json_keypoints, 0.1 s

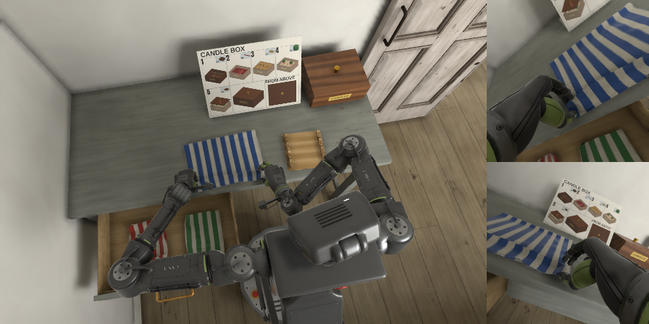R 383 81 850, 43 30 -85, 90 -5 43, 23, tips 15 28 124, 24 66 125, 6 66 126, -10 40 66, -22 40 58. L 390 360 844, -5 -9 -99, -100 -2 6, 23, tips 15 -28 124, 24 -66 125, 6 -66 125, -10 -40 66, -22 -39 59. Base. Camera -18 210 2052, 36 -5 -93, -18 -98 -2
{"right": {"points": [331.9, 45.2, 952.3, 363.8, 81.7, 840.4, 402.4, 79.7, 859.0], "thumb": [15.0, 27.9, 124.3], "index": [23.9, 65.8, 125.4], "middle": [6.3, 65.9, 125.6], "ring": [-9.9, 40.4, 65.9], "little": [-22.0, 39.7, 58.0]}, "left": {"points": [396.2, 370.3, 963.7, 368.2, 359.0, 845.6, 411.3, 360.1, 843.2], "thumb": [14.9, -27.8, 124.0], "index": [23.7, -65.9, 125.2], "middle": [6.0, -66.1, 124.9], "ring": [-10.0, -40.1, 66.1], "little": [-21.6, -39.5, 58.6]}, "base": [0.0, 0.0, 0.000]}

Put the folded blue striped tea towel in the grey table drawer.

{"right": {"points": [324.7, 45.7, 969.4, 354.1, 82.1, 856.3, 397.6, 79.9, 877.2], "thumb": [15.0, 25.1, 124.3], "index": [23.8, 68.3, 125.4], "middle": [6.2, 68.7, 125.6], "ring": [-9.9, 40.4, 65.3], "little": [-21.0, 39.7, 58.9]}, "left": {"points": [392.2, 370.3, 978.4, 361.9, 359.0, 860.5, 409.4, 360.1, 857.7], "thumb": [14.8, -25.7, 124.2], "index": [23.6, -68.5, 125.1], "middle": [6.0, -68.1, 124.9], "ring": [-9.9, -40.1, 66.6], "little": [-21.5, -39.5, 58.5]}}
